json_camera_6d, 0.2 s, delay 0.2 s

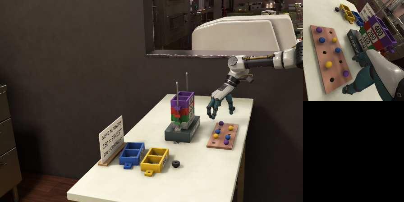R 322 59 1566, 5 95 30, -92 16 -35, 88, tips 15 -5 124, 23 96 127, 6 99 125, -10 40 66, -21 39 59. Base. Camera 1375, -5 -95 -31
{"arm": {"position": [0.322, 0.059, 1.566], "rotation": [0.381, 0.263, -0.886, -0.923, 0.158, -0.350], "gripper": 0.088, "thumb": [0.015, -0.005, 0.124], "index": [0.023, 0.096, 0.127], "middle": [0.006, 0.099, 0.125], "ring": [-0.010, 0.040, 0.066], "little": [-0.021, 0.039, 0.059]}, "base": [0.000, 0.000, 0.000]}

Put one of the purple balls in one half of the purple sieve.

{"arm": {"position": [0.322, 0.059, 1.566], "rotation": [0.381, 0.263, -0.886, -0.923, 0.159, -0.350], "gripper": 0.070, "thumb": [0.015, -0.011, 0.123], "index": [0.015, 0.105, 0.123], "middle": [0.006, 0.044, 0.077], "ring": [-0.010, 0.040, 0.066], "little": [-0.021, 0.039, 0.059]}, "base": [0.000, 0.000, 0.000]}
